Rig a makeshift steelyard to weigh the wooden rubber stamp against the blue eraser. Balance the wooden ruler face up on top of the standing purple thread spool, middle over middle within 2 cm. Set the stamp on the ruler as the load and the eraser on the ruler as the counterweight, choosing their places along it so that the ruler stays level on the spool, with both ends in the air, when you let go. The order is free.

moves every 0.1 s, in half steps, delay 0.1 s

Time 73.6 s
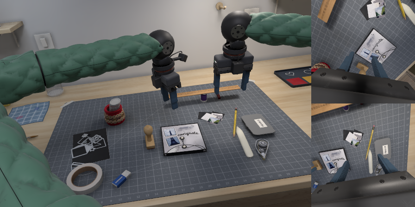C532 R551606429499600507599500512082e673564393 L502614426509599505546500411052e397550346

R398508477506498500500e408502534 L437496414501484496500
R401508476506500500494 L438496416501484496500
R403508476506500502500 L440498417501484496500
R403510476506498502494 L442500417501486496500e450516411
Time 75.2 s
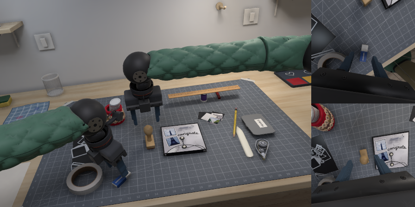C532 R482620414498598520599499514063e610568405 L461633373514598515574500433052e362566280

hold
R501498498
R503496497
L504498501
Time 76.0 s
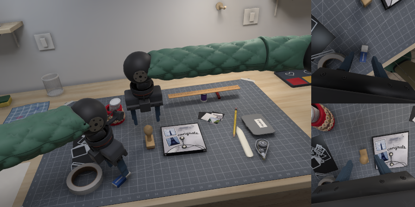C532 R482620414498598520599500514063e610568405 L462633374514598515574500433052e362566281

R502542494501498502500 L504528495502488499500
R501550496501496503500e500530500 L504532495502490501500
R502544499 L506526495502494501500e500506506
R503534497 L504522495
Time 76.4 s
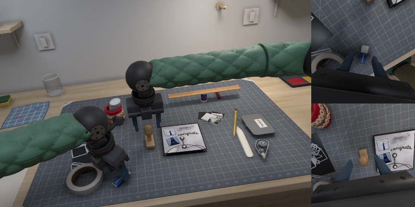C532 R482628413496598521599500515063e611571405 L462638373513598517578500438052e362569280

R503522497 L504514495
R503514497 L504508495
L502500499
hold
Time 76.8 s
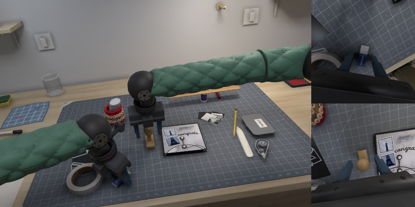C532 R482634413496598521599500515063e611574405 L462642373513598517579500439052e362569281

R502496499500500500460 L502496499500500500460
R502496499500500500460 L502496499500500500460
R502498499500500500460 L502496499500500500460
R501498498500500500463 L503498499500500500465
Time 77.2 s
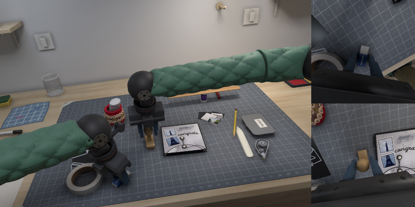C532 R482634413496598521599500515031e611574405 L462642373513598517579500439024e362569281

hold
hold
hold
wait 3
R509472505 L504472507
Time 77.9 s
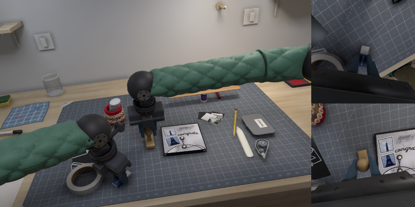C532 R482634413497598521599500515030e610574405 L462642373513598517579500439021e362569281

R519446514499496502500 L511446520499502502500
R532440526499482502500 L520442544499510502500
R541448536500470500500 L525450568500516500500e517476572
R547464544500466500500 L529464584500518500500e525476587
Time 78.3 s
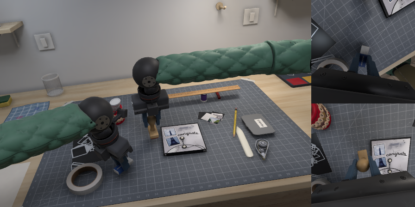C532 R487624418494598520597501525030e616570405 L465633380514598516576500435021e364566287

R548474548500464500500 L529474589500518500500e532482594
R554480550500464500500 L530480593500520500500
R554486550500464500500 L532484594502520501500
R556490551500464500500 L534488592502520501500
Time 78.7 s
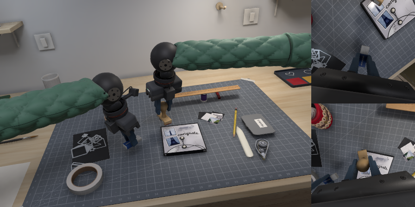C532 R498620429489598518587501550030e628568405 L471628400516598513565500424021e370561305

R556488551500464500500 L536488593502520501500e548492594
R556488549502464501500 L539488591502520501500e553490594
R556490549502464501500 L543488591502520501500e555498592
R554490550500466500500 L548490588500518500500e556504589
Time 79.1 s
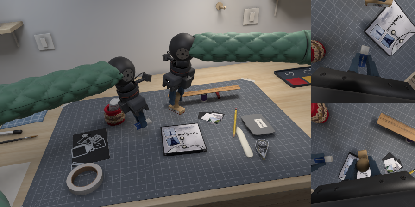C532 R509618440485598514570501572030e640569403 L479626421517598511553500415021e379559324

R554490550500466500500 L549490584500518500500e563504588
R554490548500464500500 L552488581502520501500e566504585
R554488548500464500500 L557488580502520501500e569504582
R554488548500466500500 L562490578502518501500e577506584
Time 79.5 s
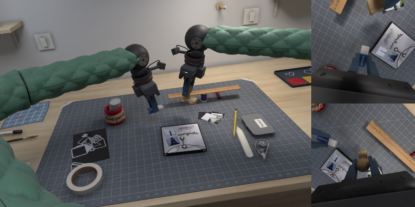C532 R521617452481598509548501588030e649570401 L490624440519598508539500408021e391558342

R556490549502464499500 L564490576502518501500e580508581
R556488549503464499500 L566488573502520501500e583510578
R556490549500464500500 L565492568502520501500e586514575
R554490550500464500500 L561492567502518501500e586512568
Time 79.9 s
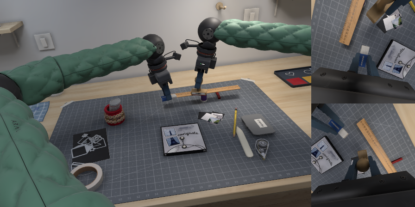C532 R533615463480598504523500597030e655570400 L504623457520598505525500403021e407558358

R554492548500464500500 L556492561500516500500
R551496545500468500500 L549496553500512500500
R548500542502470501500e493510502 L545500545502512501500
R540508533502480501500e491510503 L533508535502508501500
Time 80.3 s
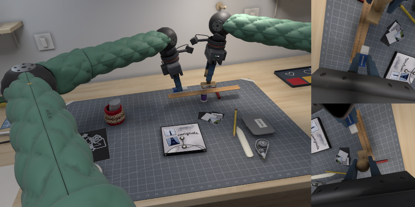C532 R544615474479598498497501600030e657571399 L515623471520598502514499401021e422559370

R530512524501490498500 L522512524
R514508510501496498500 L509508511
R502502501
R499496498 L499496498
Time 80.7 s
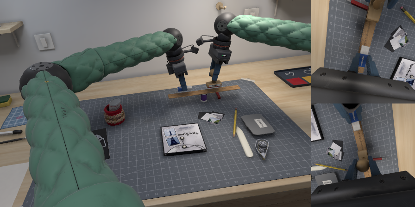C532 R550617479480598497489501599030e658572399 L519625476520598502512500401021e430561374

hold
hold
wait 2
R497496497 L495496496
hold
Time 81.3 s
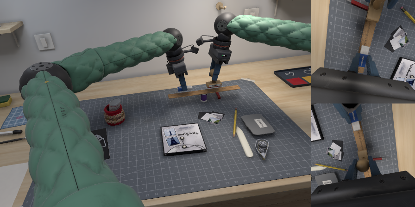C532 R550617479480598497489500599030e658572399 L520625476520598502512500401021e430561374

hold
hold
R501506498499498502500 L503508497500502500500
R499516497 L504518495501502498500
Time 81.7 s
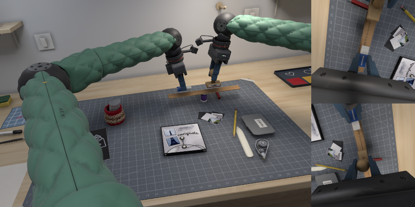C532 R549617479480598497489500599030e658572399 L519625475520598502512500401021e429561374

R499520498 L503520497
R499516497 L501516498
R501510496 L501512496
R501504496 L501506496
